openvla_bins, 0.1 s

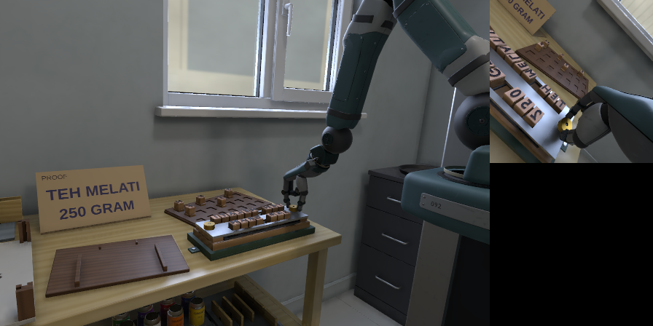R 142 122 927, -5 98 19, -60 -18 78, 10, tips 12 29 125, 19 64 125, 7 44 70. Base. Camera 365, 5 -98 -20

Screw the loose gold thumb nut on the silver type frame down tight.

128 128 128 128 128 128 0 128 128 128 128 128 128 128 128 128 128 128 128
